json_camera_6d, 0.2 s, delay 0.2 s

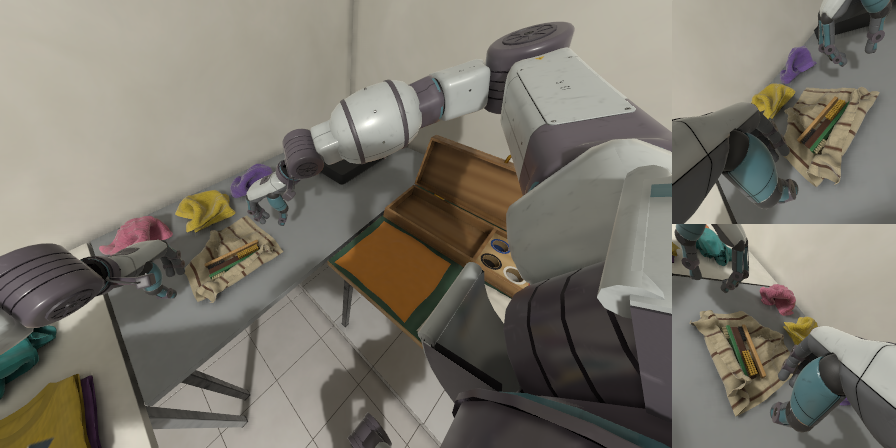R -193 -15 676, -1 66 75, -97 -18 15, 36, tips 21 29 153, 30 86 154, 6 86 154. L -396 138 542, -1 66 75, 23 73 -64, 39, tips 21 -28 153, 30 -88 154, 6 -88 154. Base. Head -45 48. Camera 1409, 0 -67 -74
{"right": {"position": [-0.193, -0.015, 0.676], "rotation": [-0.234, 0.728, -0.645, -0.972, -0.179, 0.151], "gripper": 0.036, "thumb": [0.021, 0.029, 0.153], "index": [0.030, 0.086, 0.154], "middle": [0.006, 0.086, 0.154]}, "left": {"position": [-0.396, 0.138, 0.542], "rotation": [0.972, -0.166, 0.165, 0.234, 0.733, -0.639], "gripper": 0.039, "thumb": [0.021, -0.028, 0.153], "index": [0.030, -0.088, 0.154], "middle": [0.006, -0.088, 0.154]}, "base": [0.000, 0.000, 0.000], "head": [-0.784, 0.839]}

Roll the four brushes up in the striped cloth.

{"right": {"position": [-0.193, -0.004, 0.668], "rotation": [0.007, 0.746, -0.666, -1.000, 0.005, -0.005], "gripper": 0.036, "thumb": [0.021, 0.029, 0.153], "index": [0.030, 0.086, 0.154], "middle": [0.006, 0.086, 0.154]}, "left": {"position": [-0.386, 0.144, 0.547], "rotation": [1.000, 0.017, -0.004, -0.015, 0.747, -0.664], "gripper": 0.040, "thumb": [0.022, -0.028, 0.153], "index": [0.030, -0.088, 0.154], "middle": [0.006, -0.088, 0.154]}, "base": [0.000, 0.000, 0.000], "head": [-0.783, 0.839]}
